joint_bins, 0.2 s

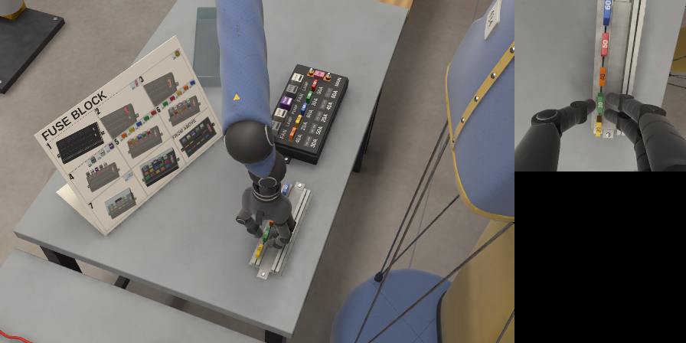R joints 77 13 -115 111 -68 -21 21, 509 56 42, 0 0 -100, -97 26 0, 14, tips 0 -19 176, 15 18 179, -15 17 177. Torso joints 942. Base. Camera 462 737 1251, 6 -58 -81, -99 -10 0

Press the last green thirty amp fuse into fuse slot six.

128 128 128 128 128 128 128 27 128 128 128 128 128 128 128 128 128 128 128 128 128
